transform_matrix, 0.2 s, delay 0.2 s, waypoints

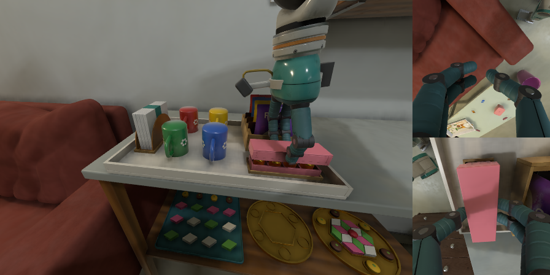R 347 -236 60, -7 -15 -99, 90 -44 0, 38, tips 0 -27 145, 12 28 147, -12 28 147. L 419 401 206, 1 0 -100, -97 -24 -1, 13, tips 0 16 146, 12 -14 147, -12 -14 147. Base. Head -18 28. Camera 187 -28 195, 84 -27 -47, -31 -95 0
right matrix: 0.438 0.896 -0.072 0.347 0.883 -0.443 -0.154 -0.236 -0.169 0.004 -0.986 0.060; gripper: 0.038; thumb: 0.000 -0.027 0.145; index: 0.012 0.028 0.147; middle: -0.012 0.028 0.147
left matrix: 0.240 -0.971 0.011 0.419 -0.971 -0.240 0.003 0.401 -0.001 -0.011 -1.000 0.206; gripper: 0.013; thumb: 0.000 0.016 0.146; index: 0.012 -0.014 0.147; middle: -0.012 -0.014 0.147
base: 0.000 0.000 0.000
head: -0.316 0.489

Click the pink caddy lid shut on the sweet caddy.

right matrix: 0.440 0.896 -0.064 0.347 0.881 -0.444 -0.164 -0.236 -0.176 0.016 -0.984 0.044; gripper: 0.023; thumb: 0.000 -0.012 0.141; index: 0.012 0.015 0.144; middle: -0.012 0.015 0.144
left matrix: 0.240 -0.971 0.011 0.420 -0.971 -0.240 0.004 0.401 -0.001 -0.011 -1.000 0.207; gripper: 0.012
